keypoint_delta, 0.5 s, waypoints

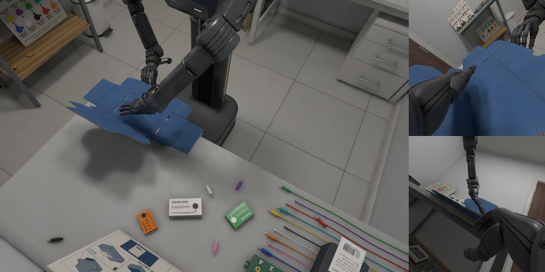R -213 994 847, 4 55 -84, -12 -83 -55, 45, tips 12 10 104, 18 68 105, 3 68 105, -10 68 102, -23 70 92. L -217 905 614, 0 100 0, 90 0 -44, 23, tips 47 -87 62, 22 -118 85, 4 -129 85, -15 -121 82, -33 -104 71. Base. Camera 1740, 3 86 50, 100 -3 0

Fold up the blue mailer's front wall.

R500503499501497499502505504t500499500i500501500m500500500r500500500l500500500 L500500500508500497491500505t519518508i499499498m500502502l500500500 B500500500
